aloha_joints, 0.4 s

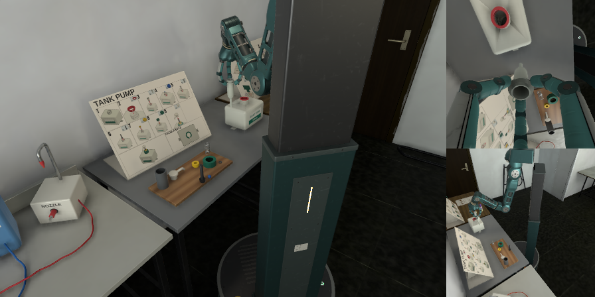R joints -19 10 121 -16 -94 -161, 444 95 258, -1 0 -100, -99 12 1, 36, tips 0 -26 152, 23 13 152, -23 13 152. Torso joints 823. Base. Camera -737 350 692, 83 -15 -54, -20 -98 -3
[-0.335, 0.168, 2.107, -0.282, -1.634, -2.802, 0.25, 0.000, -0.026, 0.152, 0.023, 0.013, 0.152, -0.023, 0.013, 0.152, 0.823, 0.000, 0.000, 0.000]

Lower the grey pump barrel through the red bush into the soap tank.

[-0.132, 0.297, 1.940, -0.199, -1.566, -2.894, 0.14, 0.000, -0.019, 0.149, 0.013, 0.008, 0.147, -0.013, 0.008, 0.148, 0.823, 0.000, 0.000, -0.001]
